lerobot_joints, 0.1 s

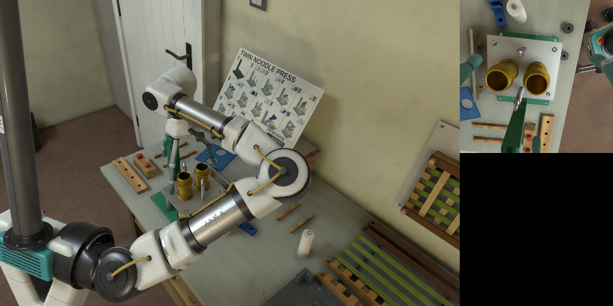R joints 148 47 -95 125 127 -95 -49, 486 -144 222, 0 0 -100, -59 81 0, 175, tips 0 -96 199, 83 48 200, -83 48 200. Torso joints 152. Base. Camera -185 -520 929, 73 25 -64, 35 -93 4
{"j1.pos": 148.0, "j2.pos": 47.3, "j3.pos": -95.3, "j4.pos": 124.7, "j5.pos": 127.5, "j6.pos": -95.4, "j7.pos": -48.5, "grip.pos": 100, "thumb_x.pos": 0.0, "thumb_y.pos": -95.7, "thumb_z.pos": 199.5, "index_x.pos": 82.7, "index_y.pos": 47.8, "index_z.pos": 199.8, "middle_x.pos": -82.8, "middle_y.pos": 47.9, "middle_z.pos": 199.6, "t1.pos": 152.5, "forward.pos": 0.0, "left.pos": 0.0, "turn_left.pos": 0.0}

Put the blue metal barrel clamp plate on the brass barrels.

{"j1.pos": 148.9, "j2.pos": 48.2, "j3.pos": -95.7, "j4.pos": 121.3, "j5.pos": 127.8, "j6.pos": -98.9, "j7.pos": -48.6, "grip.pos": 89, "thumb_x.pos": 0.0, "thumb_y.pos": -83.0, "thumb_z.pos": 199.5, "index_x.pos": 73.2, "index_y.pos": 42.1, "index_z.pos": 199.8, "middle_x.pos": -72.2, "middle_y.pos": 41.5, "middle_z.pos": 199.6, "t1.pos": 152.5, "forward.pos": 0.0, "left.pos": 0.0, "turn_left.pos": 0.0}
